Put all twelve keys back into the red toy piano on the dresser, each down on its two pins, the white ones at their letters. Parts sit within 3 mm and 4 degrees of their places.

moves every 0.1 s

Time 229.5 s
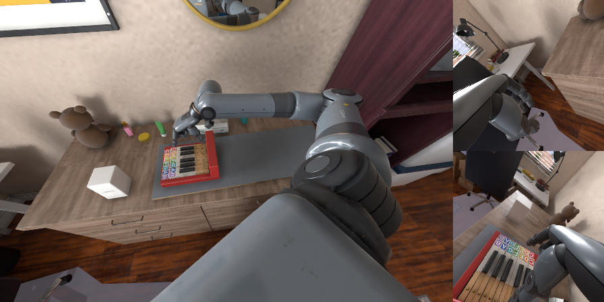C553 R461616345498600499400498493069t517487622i529601625m506544575r487540567e568563326 L348618225498600501590502456023t517473624i525433625m506433625r486432621e412569131 E462552

hold
hold
hold
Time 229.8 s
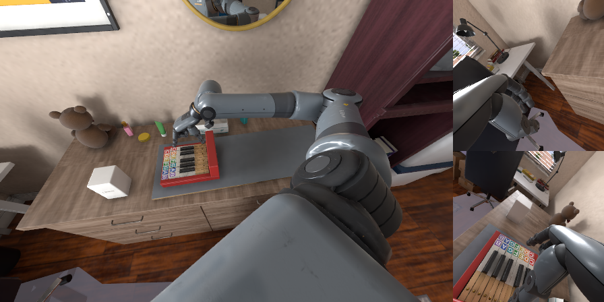C553 R461616345498600499400498493069t517487622i529601625m506544575r487540567e568563326 L348618225498600501590502456023t517473624i525433625m506433625r486432621e412569131 E462552

hold
hold
hold
hold
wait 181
done
